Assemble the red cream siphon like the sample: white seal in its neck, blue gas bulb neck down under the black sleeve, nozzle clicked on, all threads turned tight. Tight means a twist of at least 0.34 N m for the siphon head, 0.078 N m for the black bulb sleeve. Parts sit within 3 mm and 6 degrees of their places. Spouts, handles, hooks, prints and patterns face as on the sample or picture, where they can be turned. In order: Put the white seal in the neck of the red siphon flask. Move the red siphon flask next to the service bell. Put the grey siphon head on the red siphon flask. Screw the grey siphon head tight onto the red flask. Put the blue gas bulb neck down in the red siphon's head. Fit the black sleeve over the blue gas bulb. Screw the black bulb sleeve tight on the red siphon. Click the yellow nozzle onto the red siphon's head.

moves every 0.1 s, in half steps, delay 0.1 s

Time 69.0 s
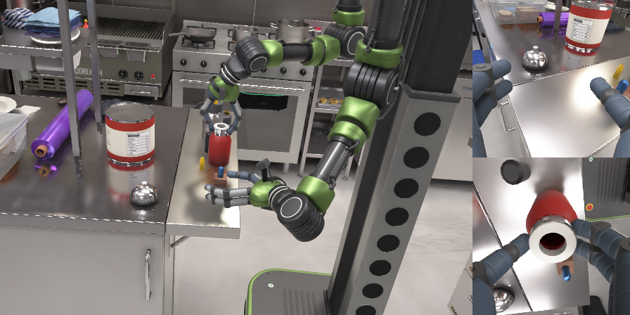C528 R499633541501600500600499493038t500472645i512528646m488528646e588572588 L504637469413517546547500588081t500550646i512452647m488452647e582572482

R493420471502502501500
R485408444500504500500
R478412417500506500500
R470430397500508500500
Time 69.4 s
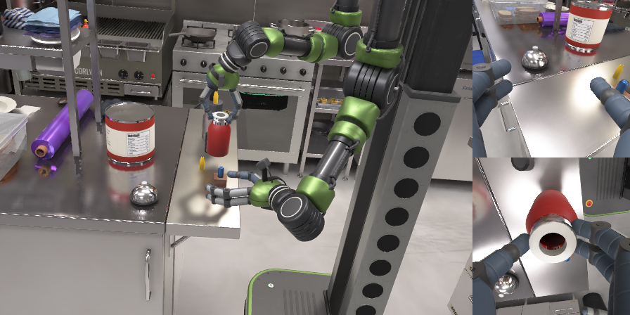C528 R498621536500600500600500492038t500473645i512528646m488528646e585573586 L504637469413517546547500588081t500550646i512452647m488452647e582572482

R466452380500508500500
R462476374500508500500
R462496371499508502500
R460514375499508502500
